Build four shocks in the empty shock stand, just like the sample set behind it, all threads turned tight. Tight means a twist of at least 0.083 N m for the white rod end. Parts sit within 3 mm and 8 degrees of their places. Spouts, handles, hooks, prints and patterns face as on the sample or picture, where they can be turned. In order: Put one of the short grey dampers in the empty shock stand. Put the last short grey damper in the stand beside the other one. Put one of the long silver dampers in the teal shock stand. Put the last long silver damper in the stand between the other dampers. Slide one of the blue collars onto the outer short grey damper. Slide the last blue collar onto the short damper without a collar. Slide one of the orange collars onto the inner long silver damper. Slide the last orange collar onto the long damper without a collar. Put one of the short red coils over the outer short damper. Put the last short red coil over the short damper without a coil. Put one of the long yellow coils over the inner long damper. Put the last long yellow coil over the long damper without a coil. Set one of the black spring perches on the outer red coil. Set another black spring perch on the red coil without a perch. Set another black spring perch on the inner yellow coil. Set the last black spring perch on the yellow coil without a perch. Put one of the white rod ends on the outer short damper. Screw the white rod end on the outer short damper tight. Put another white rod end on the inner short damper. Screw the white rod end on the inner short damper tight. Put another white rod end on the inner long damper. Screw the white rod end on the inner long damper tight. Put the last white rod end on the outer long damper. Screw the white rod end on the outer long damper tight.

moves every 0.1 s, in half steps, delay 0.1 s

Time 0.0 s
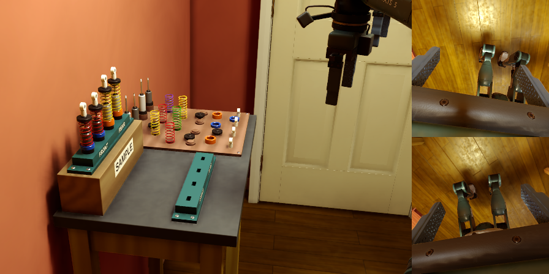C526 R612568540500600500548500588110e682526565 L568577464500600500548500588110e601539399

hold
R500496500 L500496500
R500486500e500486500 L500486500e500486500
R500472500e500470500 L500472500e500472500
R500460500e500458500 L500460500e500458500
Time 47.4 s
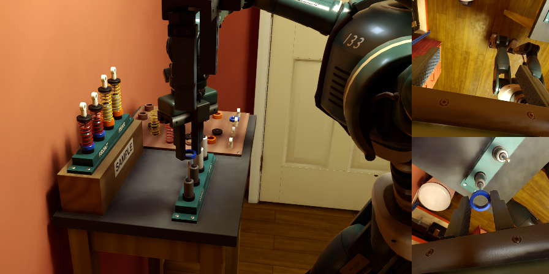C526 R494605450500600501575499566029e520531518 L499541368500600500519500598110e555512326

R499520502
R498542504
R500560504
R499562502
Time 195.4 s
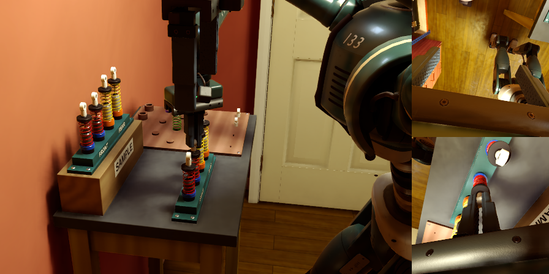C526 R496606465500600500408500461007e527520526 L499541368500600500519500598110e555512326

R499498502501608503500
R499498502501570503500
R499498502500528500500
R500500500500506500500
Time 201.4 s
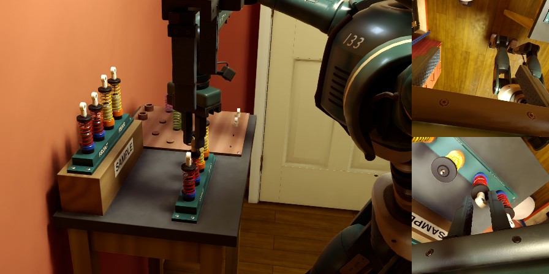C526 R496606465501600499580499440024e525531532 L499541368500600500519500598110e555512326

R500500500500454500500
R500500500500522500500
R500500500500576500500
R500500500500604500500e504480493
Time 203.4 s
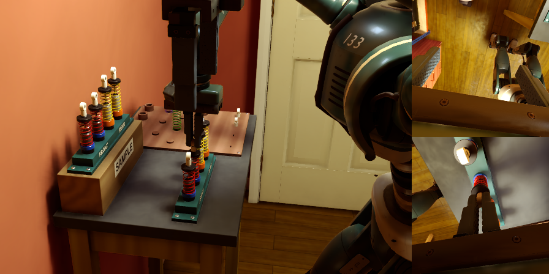C526 R496606465500600499403500523007e529515523 L499541368500600500519500598110e555512326

R499500502502476501517
R499500502502448501500
R500500500502418501500
R501500498502396501500
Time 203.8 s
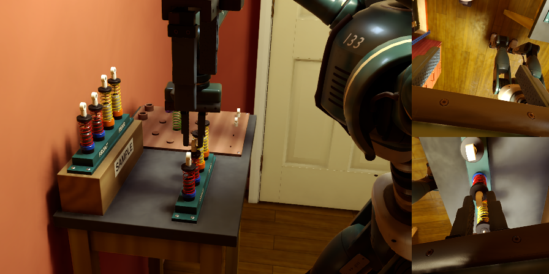C526 R496606465500600499400500499023e528516524 L499541368500600500519500598110e555512326

R501500498500386500500
R500500500500384500500
R500500500500384500500
R500502500500382500500
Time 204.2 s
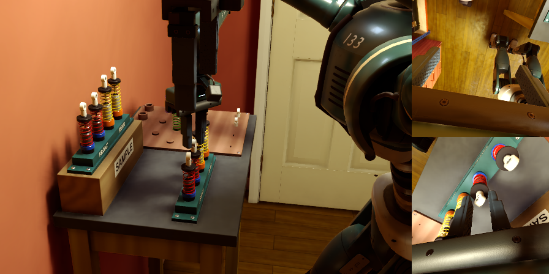C526 R496606465499600499432499426024e527522528 L499541368500600500519500598110e555512326

R500502500500384500500e496520512
R500500500500384500500
R501500498500384500500
R500500500500384500500
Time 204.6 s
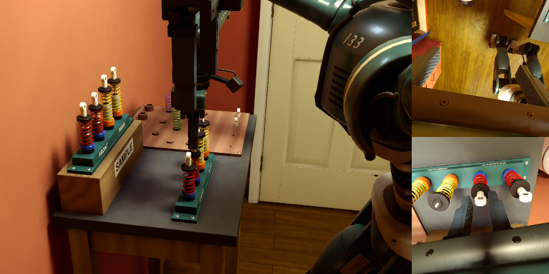C526 R496606465499600499509499400024e526527531 L499541368500600500519500598110e555512326

R500500500500382500500
R500500500500384500500
R503502499500384500500e497516505
R502500501501394498476
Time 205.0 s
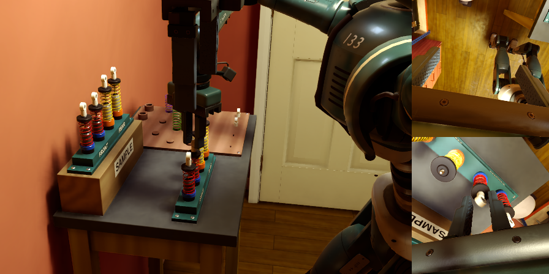C526 R496606465500600498580499440024e525532533 L499541368500600500519500598110e555512326

R500500500500454500500
R498500499500522500500
R500500500500576500500
R500500500500604500500e504480493
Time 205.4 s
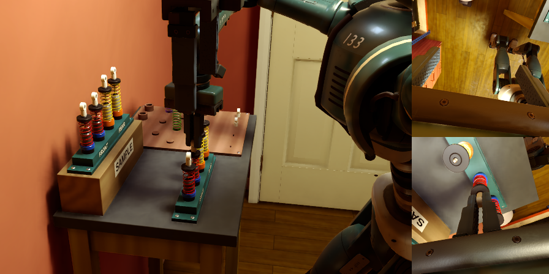C526 R496606465500600498589499455007e525533533 L499541368500600500519500598110e555512326

R500500500500614500500
R500498500500616500500
R500498500500616500500
R500500500502616501500
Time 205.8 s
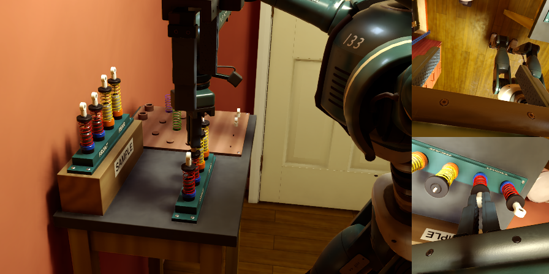C526 R496606465500600498529498404007e525529532 L499541368500600500519500598110e555512326

R498500499502616501500e505472487
R497500501502616501500
R499498502499618502500
R499498502501616503500
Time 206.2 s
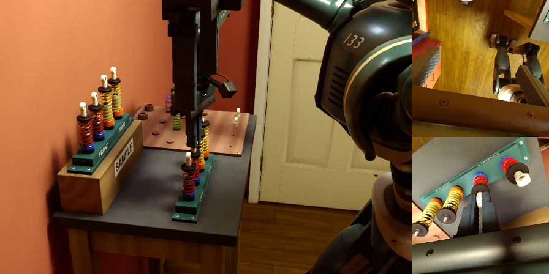C526 R496606465500600499448499415007e526525529 L499541368500600500519500598110e555512326

R499498502502616501500e507468479
R497498501502616501500
R499498502502616501500
R499498502502610501500
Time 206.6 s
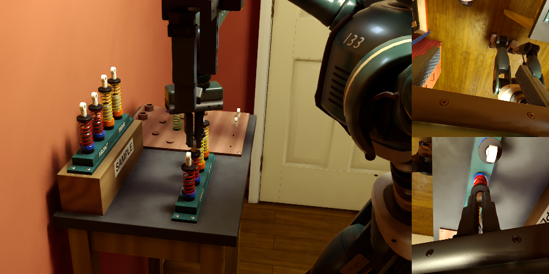C526 R496606465500600499402500481007e527519526 L499541368500600500519500598110e555512326

R499498502502570501500
R500498500502528501500
hold
hold
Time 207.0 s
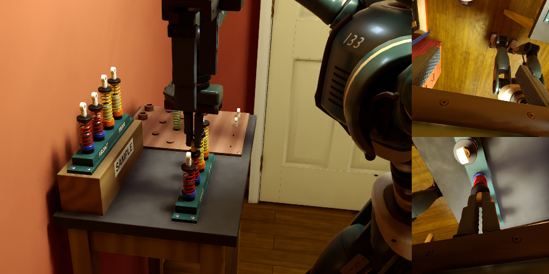C526 R496606465500600500403500523007e528516523 L499541368500600500519500598110e555512326

hold
hold
R499498502
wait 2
R499498502502476501517
R499498502502450501500
R502500501500420500500
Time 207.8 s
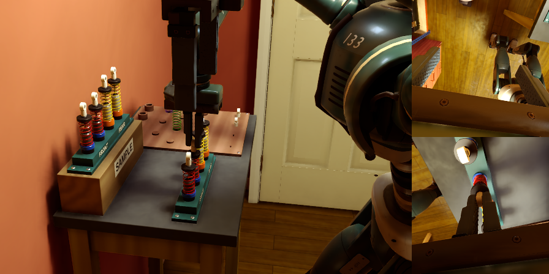C526 R496606465500600500401500517013e528516524 L499541368500600500519500598110e555512326

R503502499501398498500
R501500498501384498500
R500500500500384500500
R500500500500384500500
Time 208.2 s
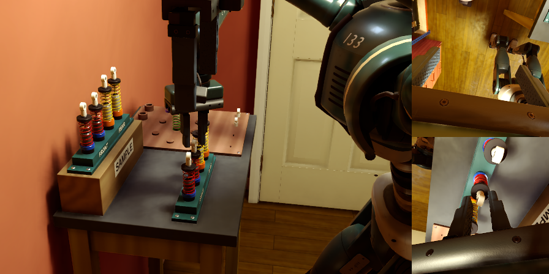C526 R496606465500600500413500451024e527521527 L499541368500600500519500598110e555512326

R500502500500384500500
R500502500501384498500e495520509
R500500500501384498500
R500500500500384500500
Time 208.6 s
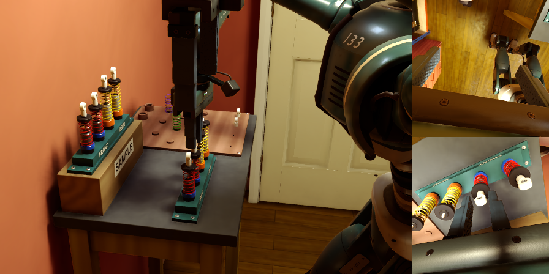C526 R496606465500600500478500403024e526526530 L499541368500600500519500598110e555512326

R500500500498384499500
R500500500501382498500
R500500500501384498500e497514505
R501500498500382500500
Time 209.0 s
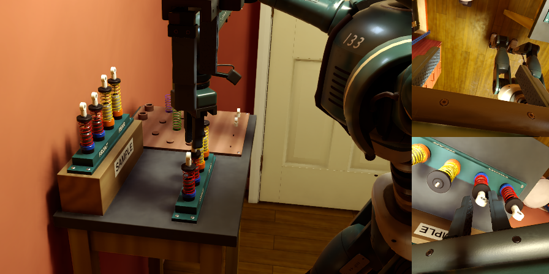C526 R496606465500600499557499418024e525531532 L499541368500600500519500598110e555512326

R500502500498394499476
R500502500500454500500
R499500502500522500500
R500498500500576500500
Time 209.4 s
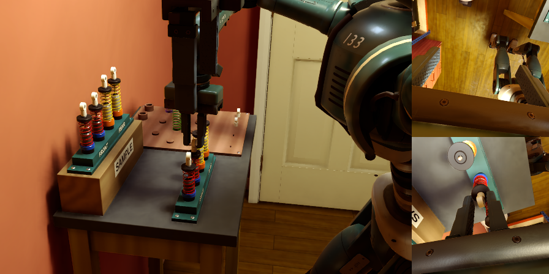C526 R496606465500600499595500469015e524534533 L499541368500600500519500598110e555512326

R500500500500604500500e504480493
R500498500500616500500
R500498500501616503500
R498498499501618503500
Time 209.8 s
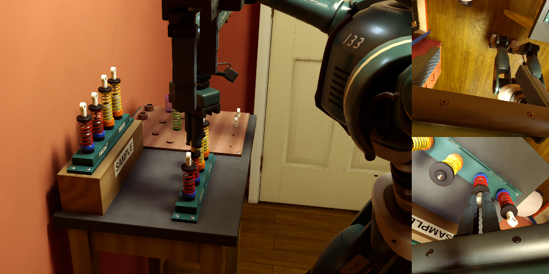C526 R496606465501600499557499418007e525530532 L499541368500600500519500598110e555512326

R498498499501618503500
R497498501501618503500e505472487
R497498501501618503500
R497498501501618503500
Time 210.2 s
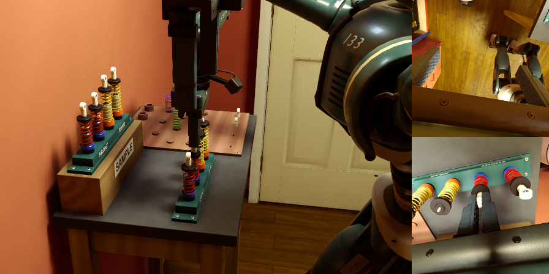C526 R496606465501600499478500403007e526526530 L499541368500600500519500598110e555512326

R497498501501618503500
R496498503501620503500
R496498503503620504500e509466478
R498498504504620502500
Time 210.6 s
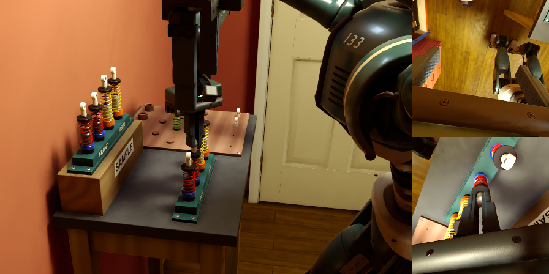C526 R496606465501600499413500451007e527522528 L499541368500600500519500598110e555512326

R498498504504610502500
R498498504502572501500
R498498504502530501500
hold
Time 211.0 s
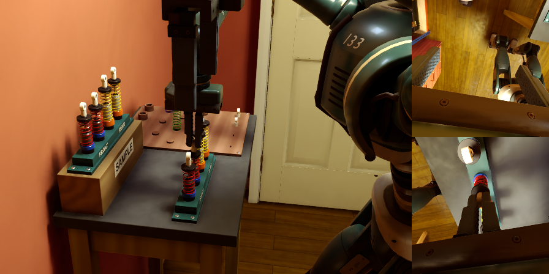C526 R496606465500600499402500519007e528516524 L499541368500600500519500598110e555512326

hold
R499498502504504502519
hold
hold
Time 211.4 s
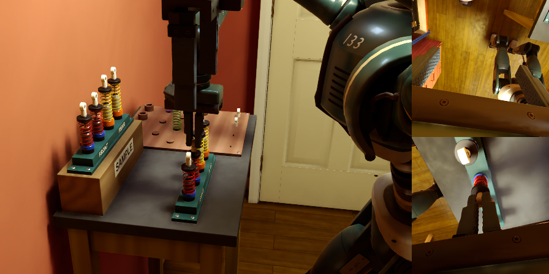C526 R496606465500600499403500523012e528516524 L499541368500600500519500598110e555512326

hold
R501498503
R501482503
R503466508500498500500
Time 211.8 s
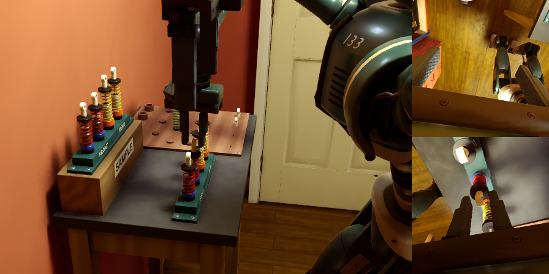C526 R496606465500600500403499523026e529516524 L499541368500600500519500598110e555512326

R508456527
R518458552
R525470577501498498500
R530486593
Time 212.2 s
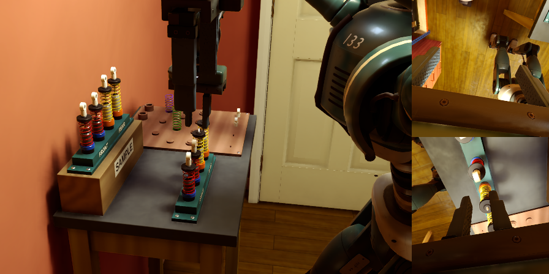C526 R498597473499600500403499522026e534512530 L499541368500600500519500598110e555512326

R531504600501498498500
R532514603500498500500
R533524601500496500500
R532528598
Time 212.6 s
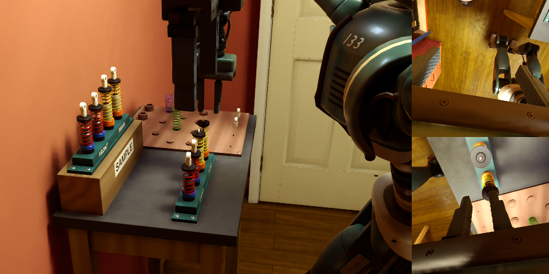C526 R504598494499600500402499520026e545512547 L499541368500600500519500598110e555512326

R533530596501498498500e561546577
R533532596501498498500e566572584
R533534596501498498500e574590584
R532536598500498500500e580596571
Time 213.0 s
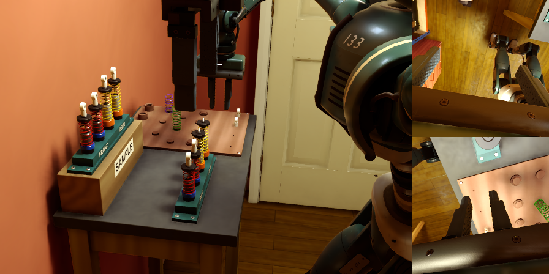C526 R511604514500600500402500519026e558522564 L499541368500600500519500598110e555512326

R532536598502498501500e586590556
R533536596503496499500e583572539
R531536595e583562528
R530538594500498500500
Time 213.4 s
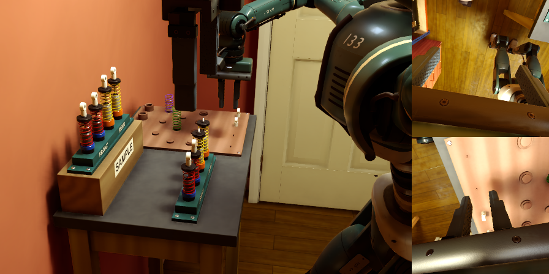C526 R517612534500600501401500516026e576540576 L499541368500600500519500598110e555512326

R529538587
R526536575500498500500
R518530552
R511524535
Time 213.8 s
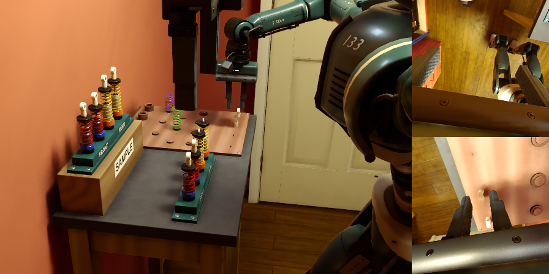C526 R523619552500600500401499515026e591550579 L499541368500600500519500598110e555512326

R505512516
R502504505
hold
hold
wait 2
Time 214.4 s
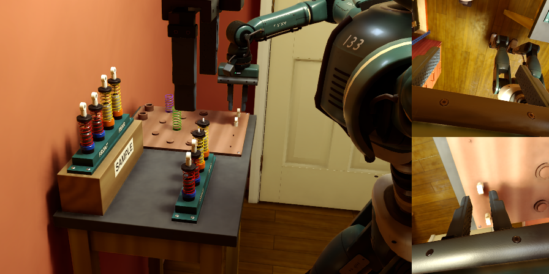C526 R524622555500600501401499515026e594552579 L499541368500600500519500598110e555512326

R498500499
hold
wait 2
R501512498
R501526498
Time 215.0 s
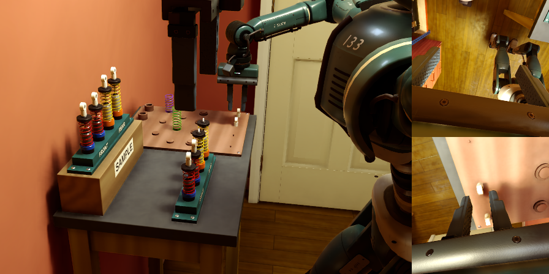C526 R524622555499600501401499515026e593551579 L499541368500600500519500598110e555512326

R500534500
R500534500
R500530500
R500522500
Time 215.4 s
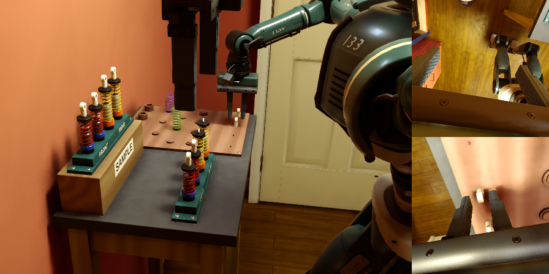C526 R524629554500600501401500515026e592552579 L499541368500600500519500598110e555512326

R500512500
hold
hold
hold
R500498500498500499474
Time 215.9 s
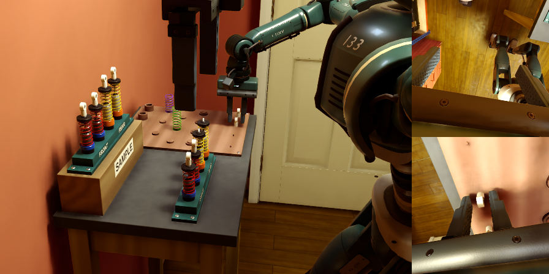C526 R524631554500600501401500515026e591552579 L499541368500600500519500598110e555512326

hold
R499500502500500500500
hold
hold
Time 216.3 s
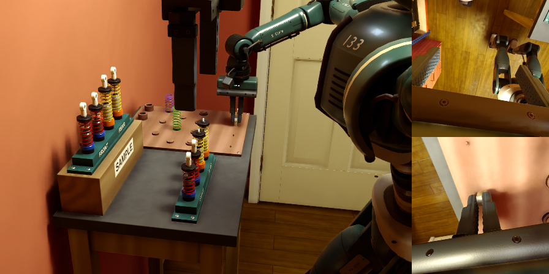C526 R524631554500600500401500515007e591552579 L499541368500600500519500598110e555512326

hold
R501492498500498500500
R499478497500494500500
R497468494500486500500
R496466487500476500500
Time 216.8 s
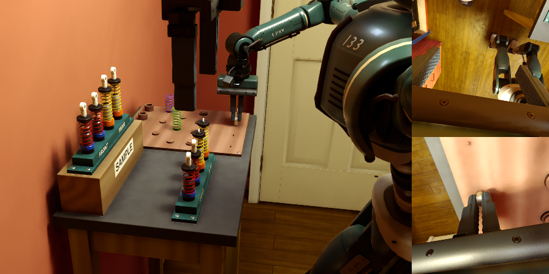C526 R524629554500600500401500513007e592552579 L499541368500600500519500598110e555512326

R493466478500466500500
R492468473500462500500
R489470469498460499500
R489472469498460499500
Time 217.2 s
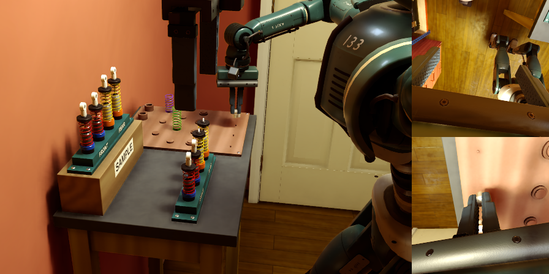C526 R522622550500600501400500492007e590551579 L499541368500600500519500598110e555512326

R489472469500460500500
R490472468500460500500
R490472468500460500500
R488472467500460500500
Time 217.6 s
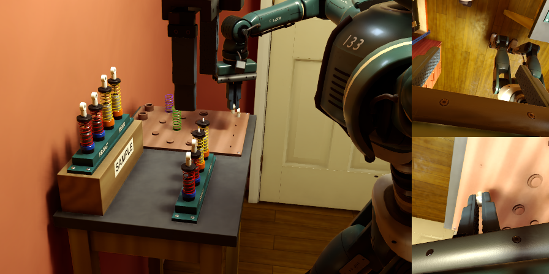C526 R520616544500600500407500463007e586548579 L499541368500600500519500598110e555512326

R488474467500460500500
R488474467498460499500
R488474467498460499500
R488476467500460500500
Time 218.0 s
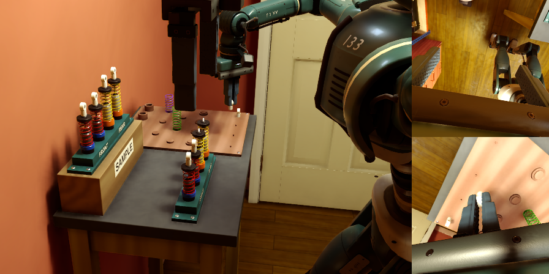C526 R518610537500600500422500438007e581546578 L499541368500600500519500598110e555512326

R489476465500460500500
R489476465500460500500
R487476464500460500500
R486478466500460500500
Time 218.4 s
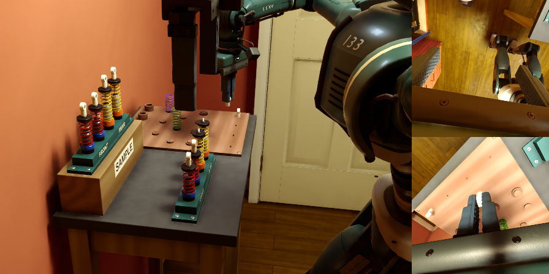C526 R516605529500600500443500418007e574543576 L499541368500600500519500598110e555512326

R487478464498462499500e468478488
R487480464498460499500
R487480464500460500500
R487480464500460500500
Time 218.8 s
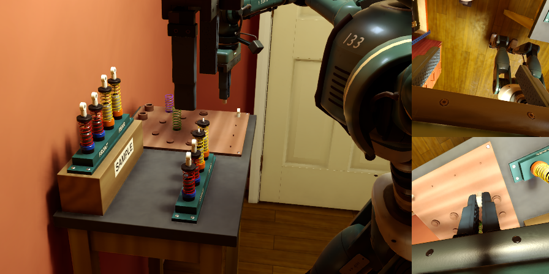C526 R513600522500600500469500405007e568538573 L499540368500600500519500598110e555511326

R487480464500462500500
R487482464500460500500
R485484463500460500500
R486484461500460500500
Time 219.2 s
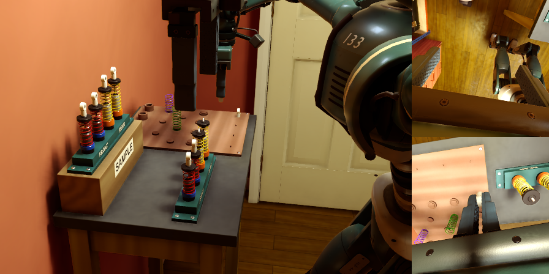C526 R510596514500600500498500400007e561536570 L499541368500600500519500598110e555512326

R486484461500460500500e467480476
R486484461500460500500
R486484461498462499500
R486486461498460499500
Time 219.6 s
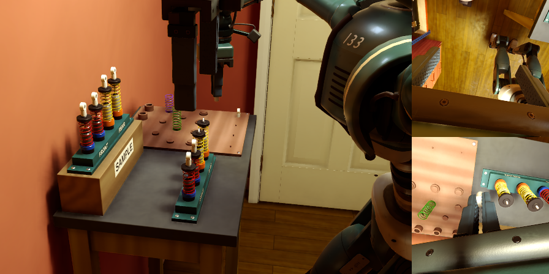C526 R508593506500600501527501404007e554532565 L499541368500600500519500598110e555512326

R485488463500460500500
R485490460500460500500
R486492459500460500500
R486494459500460500500
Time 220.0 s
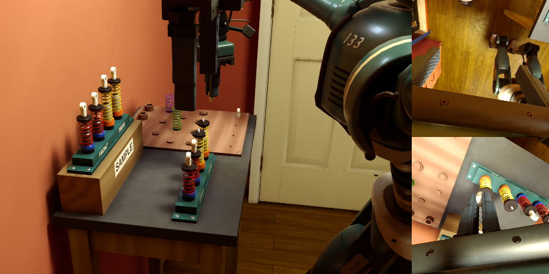C526 R505590498500600500553500415007e547531560 L499541368500600500519500598110e555512326

R485494460499460502500
R485498460499460502500
R486502459500460500500
R486506459500462500500
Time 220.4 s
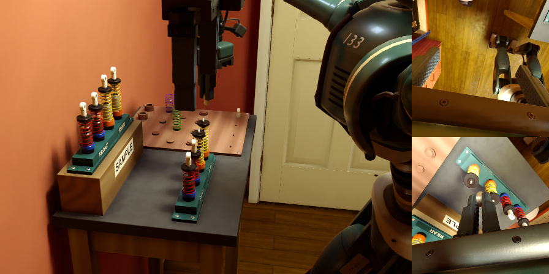C526 R502589489500600500576501435007e540531554 L499541368500600500519500598110e555512326

R485510463500462500500e473502470
R487518468500464500500e477504475
R491520479500470500500
R495518488500478500500
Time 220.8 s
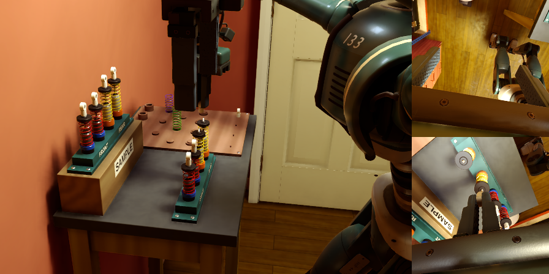C526 R499591481500600501591501458007e534531548 L499541368500600500519500598110e555512326

R497512496500488500500
hold
hold
hold
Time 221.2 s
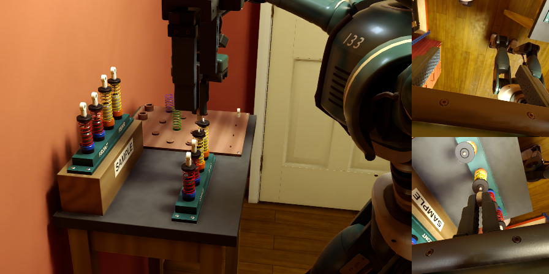C526 R498594480500600501595501468007e533533546 L499541368500600500519500598110e555512326

R500514500
R501526498
R501532498
R500526500
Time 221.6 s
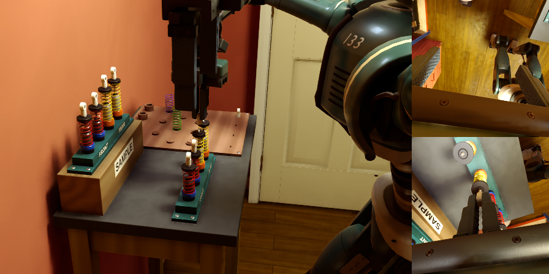C526 R498598480500600501594501467007e532534546 L499541368500600500519500598110e555512326

R500522500
R500518500
R500510500
hold
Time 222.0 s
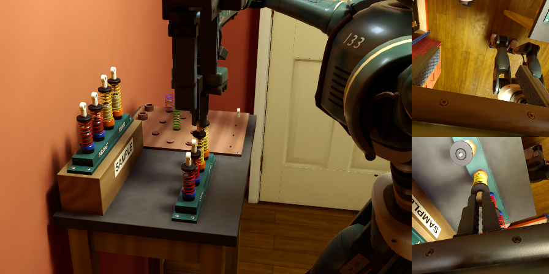C526 R498601479499600500595501467007e532536546 L499540368500600500519500598110e555512326

R499510502
hold
hold
R501510503500520500500
R501510503500544500500
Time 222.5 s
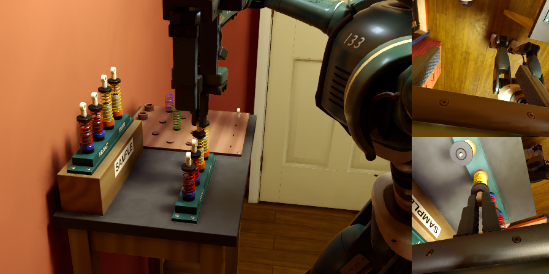C526 R498601479499600500594501467007e532536546 L499541368500600500519500598110e555512326

R501510503500572500500
R500510500500592500500e500488496
R500510500500602500500
R500510500500604500500
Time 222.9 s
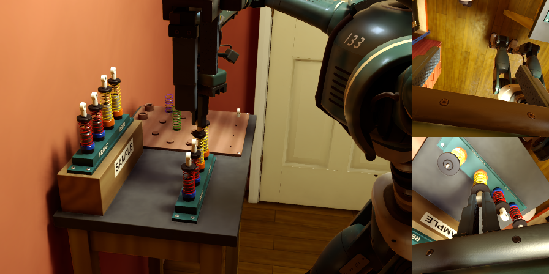C526 R498601479499600500570500429007e532535546 L499541368500600500519500598110e555512326

R499510502500604500500
R500510500500604500500
R500510500500604500500e502486496
R502510501500604500500
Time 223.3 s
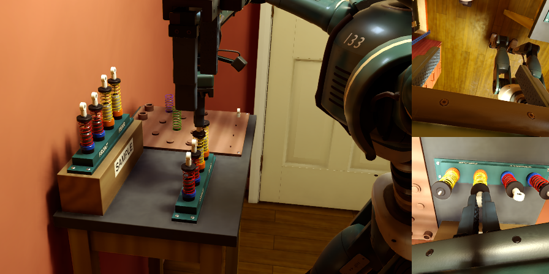C526 R498601479500600500504500400007e532533546 L499541368500600500519500598110e555512326

R502508501499606502500
R500508500499606502500
R499508502500604500500
R499508502500604500500
